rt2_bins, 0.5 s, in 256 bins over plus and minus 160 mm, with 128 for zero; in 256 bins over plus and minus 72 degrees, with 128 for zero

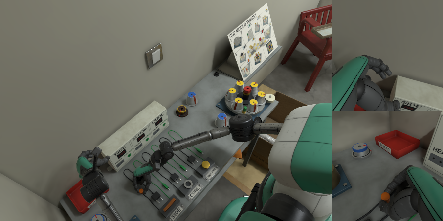R 521 249 17, -31 53 -79, 86 51 0, 5, tips 16 32 124, 15 61 125, 6 44 71, -10 40 63, -21 39 57. L 656 286 245, 30 -64 -71, -91 -42 -1, 54, tips 15 -12 125, 24 -81 126, 7 -81 125, -10 -40 66, -22 -39 59. Base. Camera 145 384 1000, 45 -43 -78, -77 -63 -10

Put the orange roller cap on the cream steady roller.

0 109 61 148 127 128 128 255 127 125 130 128 131 129 128 128 125 128 128 126 128 128 126 128 128 128 128 128 128 111 128 128 128 128 128 128 128 128 128 128 128 128 128 128 128 128 128 128
